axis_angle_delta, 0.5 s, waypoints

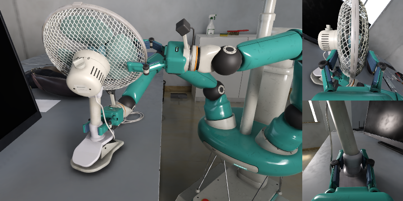R 757 -163 107, 86 51 8, 51 -86 -1, 39. L 667 -72 331, 66 -75 4, -66 -55 52, 75. Camera 997 373 429, -61 -70 -38, -75 66 0

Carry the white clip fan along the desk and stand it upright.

right position: 0.2 0.4 -1.1; rotation: -0.72 -0.64 -0.28 1.0; gripper: 0.0
left position: 0.0 0.3 -1.0; rotation: 0.65 -0.52 0.55 0.5; gripper: 6.6
